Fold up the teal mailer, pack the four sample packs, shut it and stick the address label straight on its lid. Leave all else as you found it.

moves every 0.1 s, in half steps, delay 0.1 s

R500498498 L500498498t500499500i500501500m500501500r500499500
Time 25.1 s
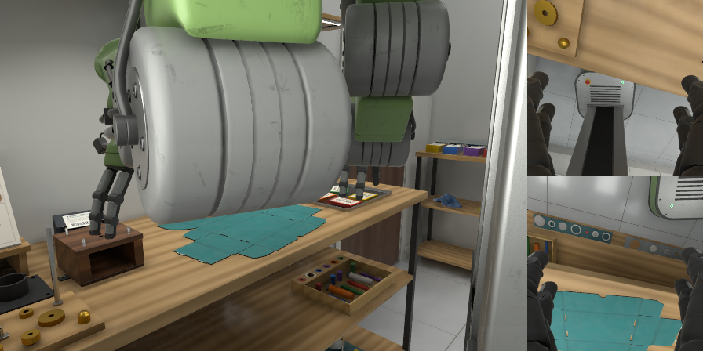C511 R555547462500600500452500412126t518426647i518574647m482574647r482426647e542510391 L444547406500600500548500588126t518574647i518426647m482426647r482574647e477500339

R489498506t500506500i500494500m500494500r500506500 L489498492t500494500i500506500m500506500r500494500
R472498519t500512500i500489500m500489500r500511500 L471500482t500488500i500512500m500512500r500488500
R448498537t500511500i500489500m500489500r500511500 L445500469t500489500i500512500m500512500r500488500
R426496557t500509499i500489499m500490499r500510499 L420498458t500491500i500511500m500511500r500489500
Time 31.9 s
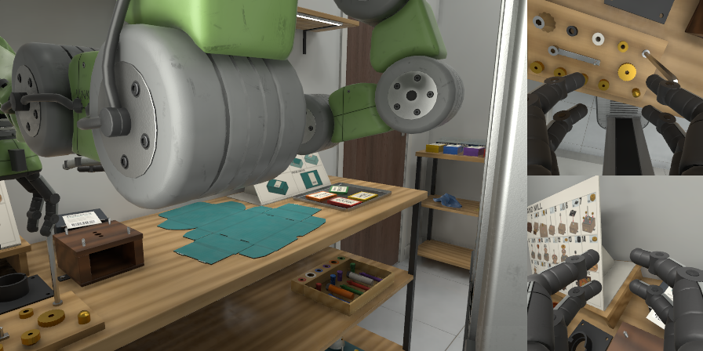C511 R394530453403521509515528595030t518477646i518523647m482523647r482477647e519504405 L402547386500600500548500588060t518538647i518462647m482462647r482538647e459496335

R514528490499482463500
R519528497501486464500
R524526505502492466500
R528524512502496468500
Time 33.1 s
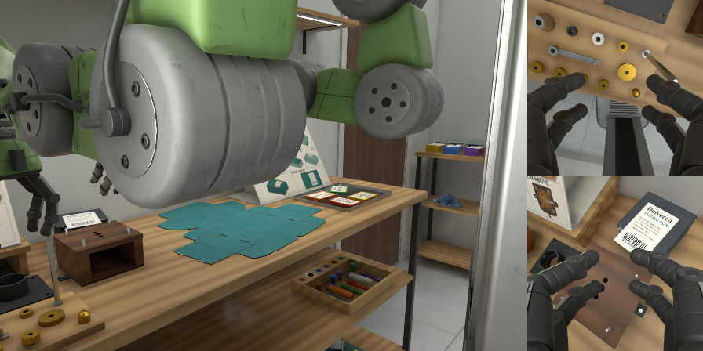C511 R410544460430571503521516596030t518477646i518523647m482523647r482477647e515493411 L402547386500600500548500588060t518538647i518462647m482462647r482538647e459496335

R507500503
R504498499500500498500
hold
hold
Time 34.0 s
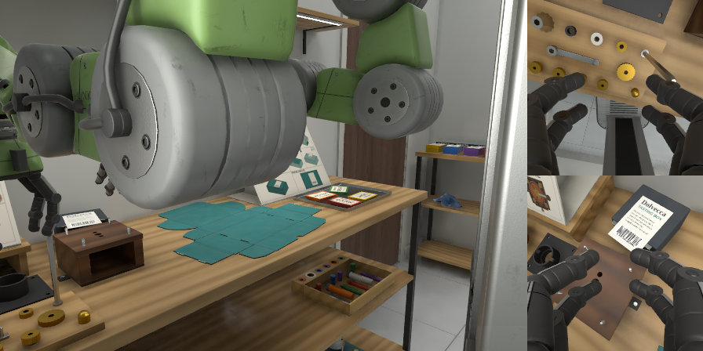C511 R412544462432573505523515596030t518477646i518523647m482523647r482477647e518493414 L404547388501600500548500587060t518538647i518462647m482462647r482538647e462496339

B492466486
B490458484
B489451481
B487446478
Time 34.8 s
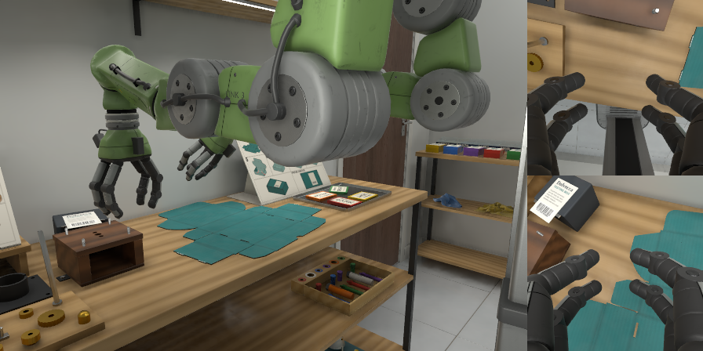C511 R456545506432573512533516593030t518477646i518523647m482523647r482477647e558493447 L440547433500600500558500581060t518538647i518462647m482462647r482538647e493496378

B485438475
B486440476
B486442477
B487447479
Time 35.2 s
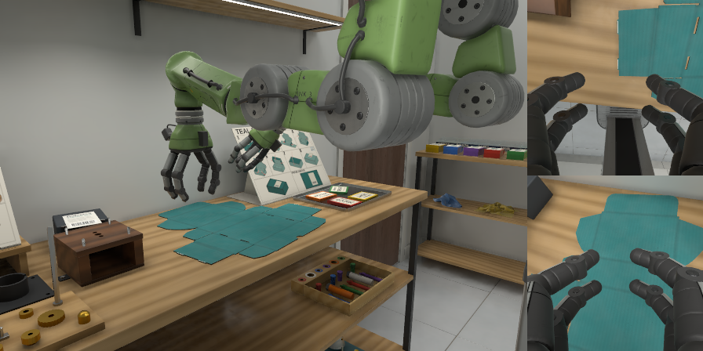C511 R488545531433573517540516590030t518477646i518523647m482523647r482477647e584493465 L466547460500600499564500577060t518538647i518462647m482462647r482538647e514496401

B489453481
B491460484
B492467487
B494475490
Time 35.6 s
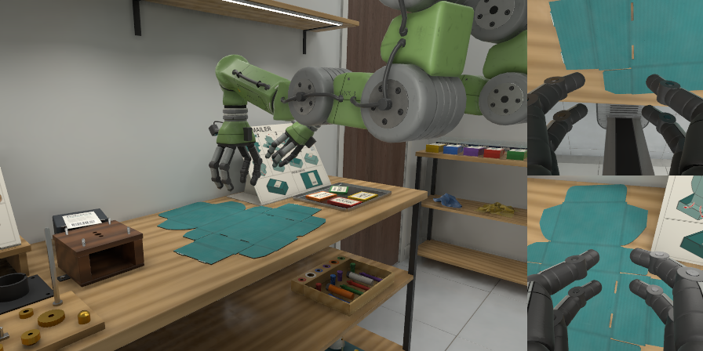C511 R512544548434573520545516588030t518477646i518523647m482523647r482477647e602493475 L486547478500600499568501573060t518538647i518462647m482462647r482538647e530496415

B497483493
hold
hold
hold
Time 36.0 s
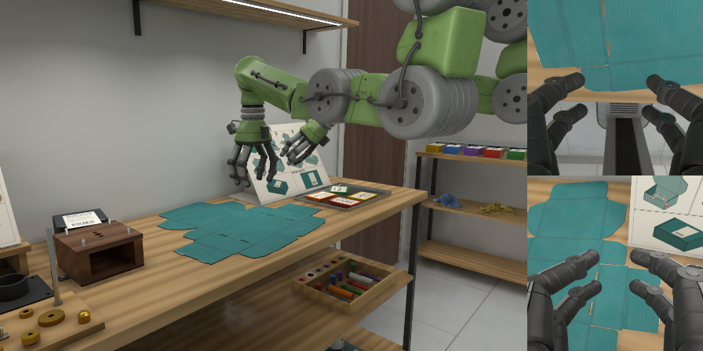C511 R519545553435573521546516587030t518477646i518523647m482523647r482477647e606493478 L492547483500600499569500572060t518538647i518462647m482462647r482538647e533496419

hold
hold
hold
hold
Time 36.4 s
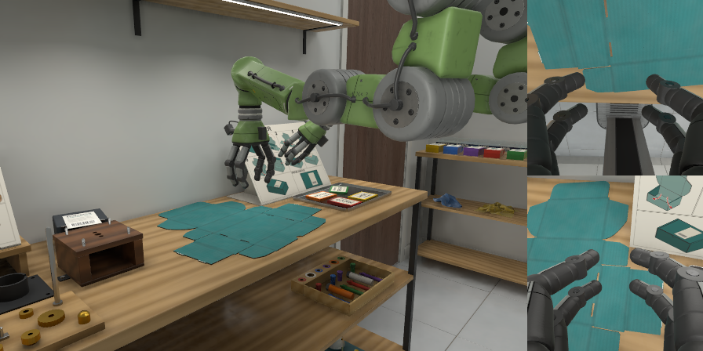C511 R518544553435573522546516587030t518477646i518523647m482523647r482477647e606493478 L491547482500600500569500572060t518538647i518462647m482462647r482538647e533496419

hold
hold
hold
hold
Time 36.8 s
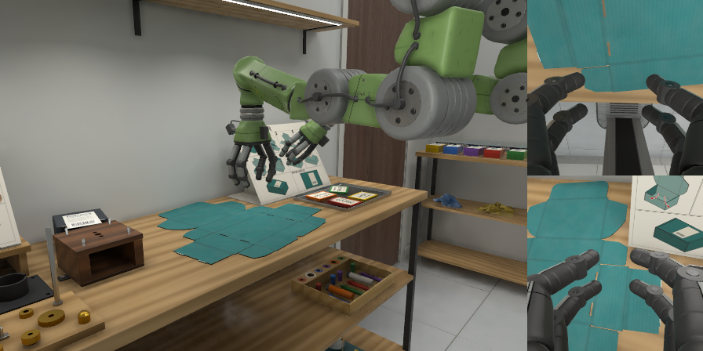C511 R518545553435573521546516587030t518477646i518523647m482523647r482477647e606493478 L492547483500600500569500572060t518538647i518462647m482462647r482538647e533496419

L499500496500500502500
L493502495499498506500
L485504493498496512500
L475508491499494518500
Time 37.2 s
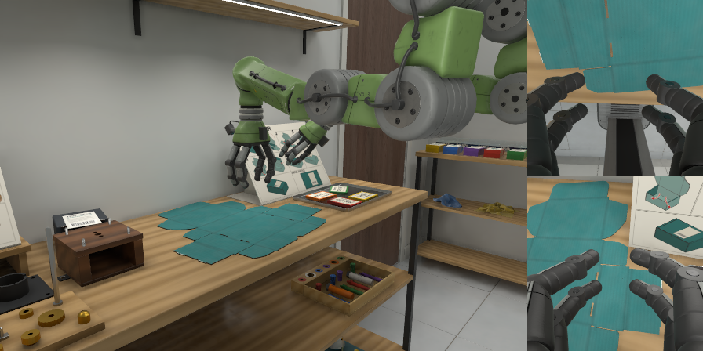C511 R518544553435573521546516587030t518477646i518523647m482523647r482477647e606493478 L490547482497600499568503573060t518538647i518462647m482462647r482538647e534497419

L466508487497492524500
L458506486498492530500e509512494
L452504487500492535500e512512492
L448500486500490541500e514514489
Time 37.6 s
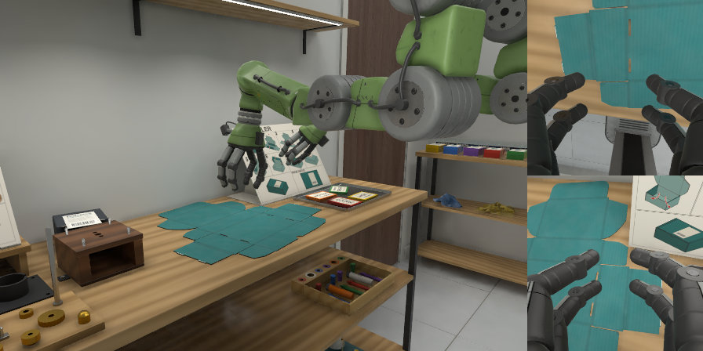C511 R518545553435573521546516587030t518477646i518523647m482523647r482477647e606492478 L481549480479598497562516576060t518538647i518462647m482462647r482538647e536499417

L441496487502490545500e517518487
L437488488505492550500e517518485
L437484490507496550500e518520481
L436480492508498552500e516522479
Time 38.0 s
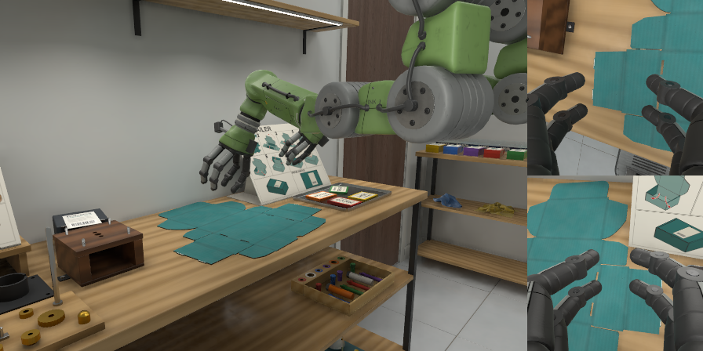C511 R518544553435573521546516587030t518477646i518523647m482523647r482477647e606493478 L468548478449586496549533581060t518538647i518462647m482462647r482538647e539503413

L438478494509502551500e514524478
L441478499511506551500e515524476
L448482504511512549500e513524474
L457484510513518547500e513524472
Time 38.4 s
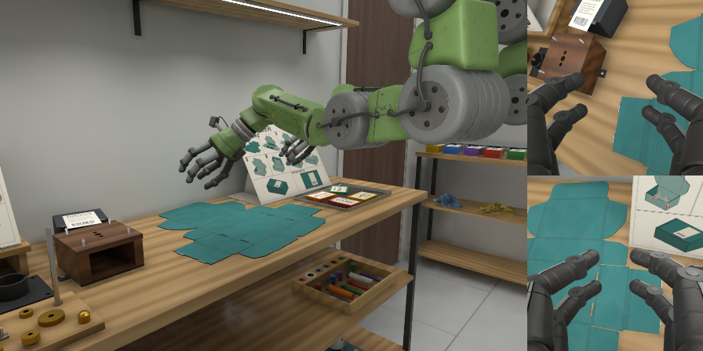C511 R518544553435573521546516587030t518477646i518523647m482523647r482477647e606493478 L454543478422563503537542582060t518538647i518462647m482462647r482538647e542508409

L470486519514522543500e514524470
Re498500502 L483488525515528539500e514526470
L500494535516534536500e516524468
L516500542516542532500e517520467
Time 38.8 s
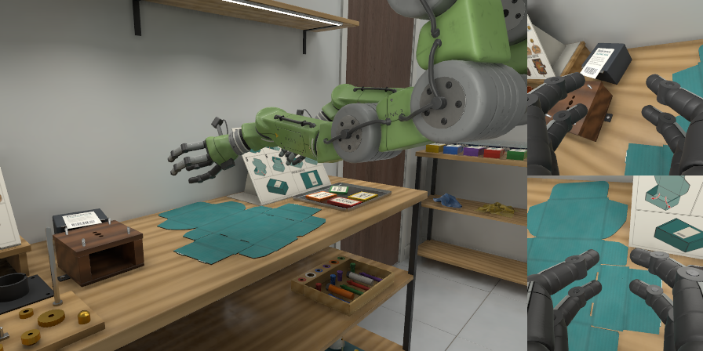C511 R518544553435573521546516587030t518477646i518523647m482523647r482477647e606493478 L448539484410537523539545580060t518538647i518462647m482462647r482538647e545512403

L530508546513548527500e517520467
L542512549508552524500e512520472
L548506556504556523500e506518479
Re498500502 L548486566497558528500e498516491
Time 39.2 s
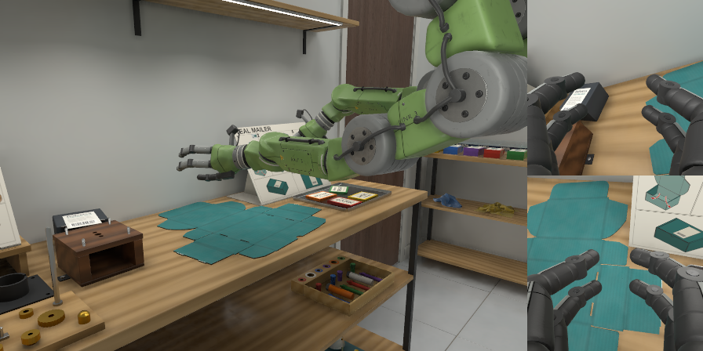C511 R518544553435573521546516587030t518477646i518523647m482523647r482477647e606493478 L455540495418517555556548568060t518538647i518462647m482462647r482538647e548516397

L547464572489560539500
L548444576485562548500
Re498498502 L551440573479562555500e474502517
L553446563475560558500e472500521
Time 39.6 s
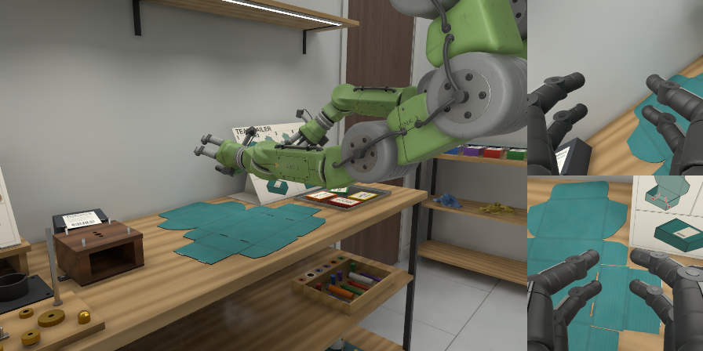C511 R518544553435573522546516587030t518477646i518523647m482523647r482477647e606493478 L466532512446504584561571536060t518538647i518462647m482462647r482538647e545517398

Re500502502 L552466547469558557500e470500521
Re498498502 L551486532465556554500e470500521
L542500516461552554500e468494520
Re498500502 L533518500460548551500e468496518
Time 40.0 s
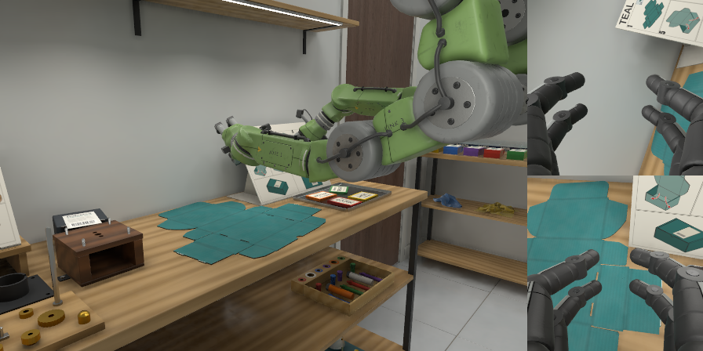C511 R518544553435573522546516587030t518477646i518523647m482523647r482477647e606493478 L479527522485513598528596492060t518538647i518462647m482462647r482538647e539517402

L521530486458544549500e468494518
Re498500502 L509536475455540544500e468492518
Re498498502 L497542463453536542500e468492518
L487542451454532540500e470490517
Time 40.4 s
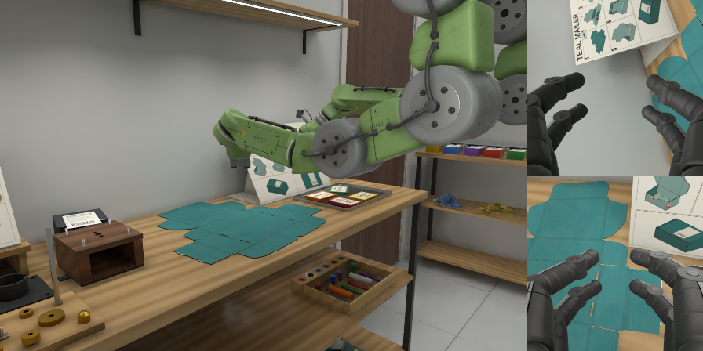C511 R518544553435573522546516587030t518477646i518523647m482523647r482477647e606493478 L482535519502537593494593463060t518538647i518462647m482462647r482538647e534516405

Re498500502 L478542443454528536500e471490515
L469538437453524532500e471490515
Re498502502 L464532432456522530500e473490515
L463526430458520527500e475490512
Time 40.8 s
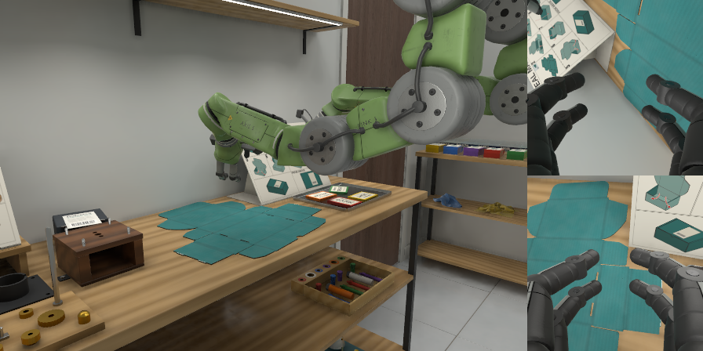C511 R518545553435573522546516587030t518477646i518523647m482523647r482477647e606493478 L477544506506566575463571440060t518538647i518462647m482462647r482538647e529515407

Re498500502 L461518429459516523500e475490512
L462514434461512521500e478488510
Re497496504 L463508438466510518500e480490510
L467504441471510515500e482490507
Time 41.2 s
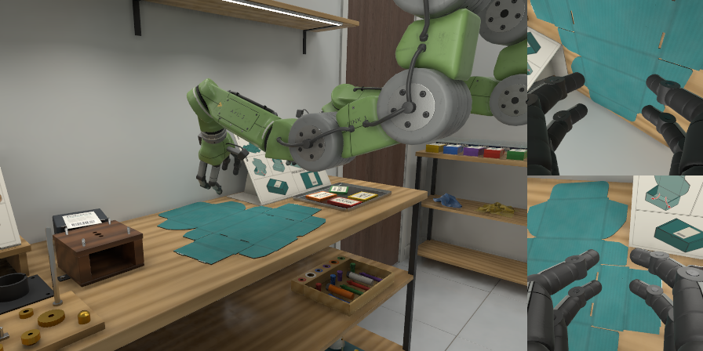C511 R518544553435573522546516587030t518477646i518523647m482523647r482477647e606493478 L468549491500584554446545429060t518538647i518462647m482462647r482538647e525514409

L471500448473508513500e485490505
L476498457478504510500e487492506
L482498466484502507500e489496504
L488498475489502506500e491498504
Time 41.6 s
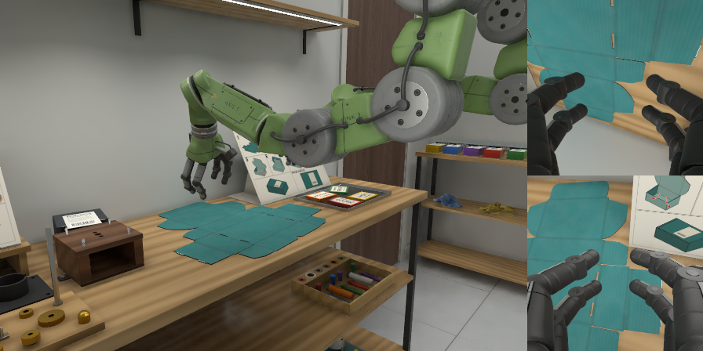C511 R518545553435573522546516587030t518477646i518523647m482523647r482477647e606493478 L462550481495592538440528425060t518538647i518462647m482462647r482538647e523512409

L494496487493502503500
L499498494496502501500
hold
hold
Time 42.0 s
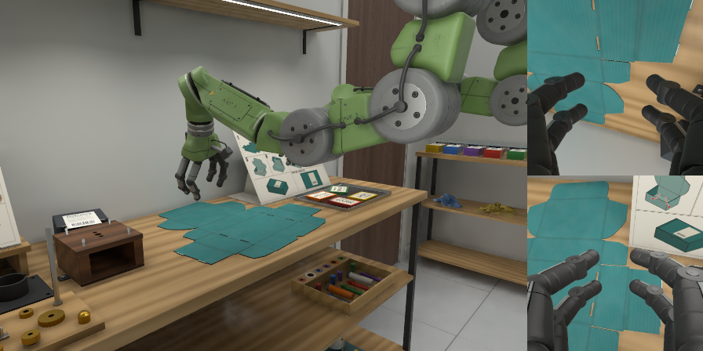C511 R518544553435573522546516587030t518477646i518523647m482523647r482477647e606493478 L461550478494594534438523425060t518538647i518462647m482462647r482538647e522512409

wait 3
L502498498
hold
hold
R502502498 L502502498
R502514498e497510504 L502514498e498518502
R502532498e497528504 L502530498e498534502
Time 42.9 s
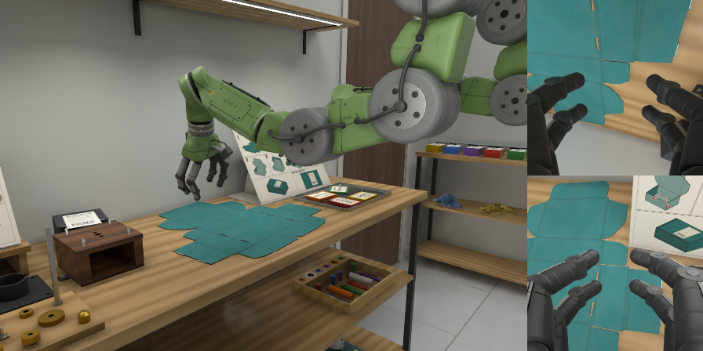C511 R518545553435573522546516587030t518477646i518523647m482523647r482477647e606494478 L461551478494594534438523425060t518538647i518462647m482462647r482538647e522514409

R500542498e497542504 L502542500e498544502
R500542498e498544502 L502544500e498544502
R500534498e498538502 L500536498e498538502
R502520498e498524502 L500518498e498522502
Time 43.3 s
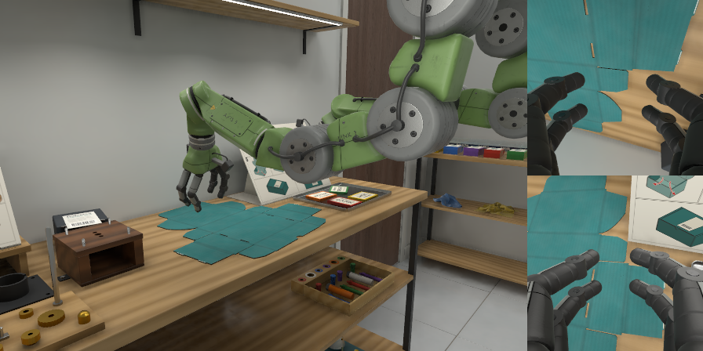C511 R518554553435573521546516587030t518477646i518523647m482523647r482477647e606503478 L461560478494594534438523425060t518538647i518462647m482462647r482538647e522523410

R502504498 L502504498
hold
hold
hold
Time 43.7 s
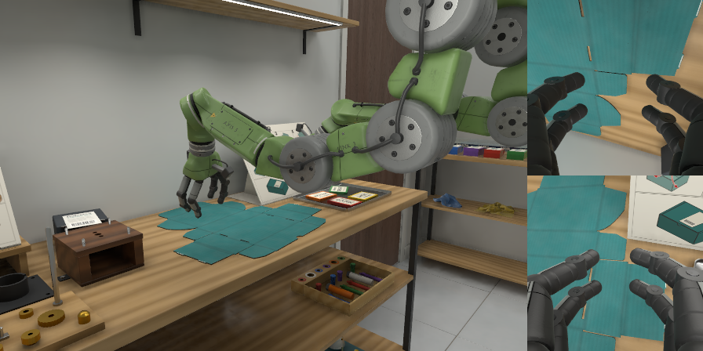C511 R518556553435573522546516587030t518477646i518523647m482523647r482477647e606504478 L461561478494594534438523425060t518538647i518462647m482462647r482538647e522524410

R500502500 L498502500
R493514507498500500500 L491510504
R481530515496500497500e476524528 L481524513e493496505
R466556528495498495500 L467544524
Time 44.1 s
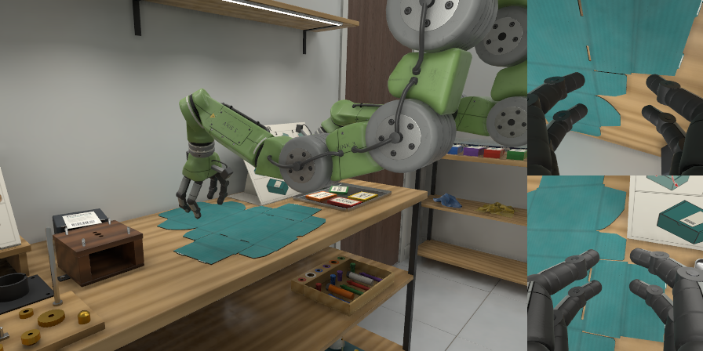C511 R517558554435573521546516587030t518477646i518523647m482523647r482477647e604506481 L460563479494594534438523425060t518538647i518462647m482462647r482538647e521523411

R456574538493498493500 L455560534
R451582544493498493500 L450568539
R456582540493498493500 L454568536
R473562525 L474550519
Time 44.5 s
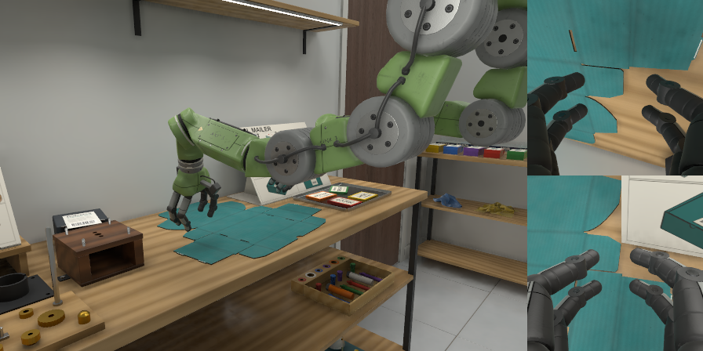C511 R507574562439578515545519587030t518477646i518523647m482523647r482477647e592508495 L450576487495594534438523425060t518538647i518462647m482462647r482538647e512520417

R490540508498502500500 L493530505
R503524496 L503516494
R505510495502500500500 L505508495
R507506493 L505504495
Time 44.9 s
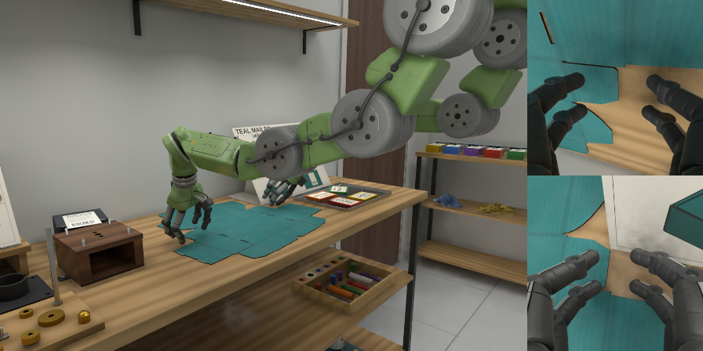C511 R505582565439578514546520587030t518477646i518523647m482523647r482477647e589509498 L448583488494594534438523425060t518538647i518462647m482462647r482538647e512520418

R507506493 L507504495
R512504492498500500500 L511504494
R517504487496500499500 L514504490
R522504482494500499500 L519502487
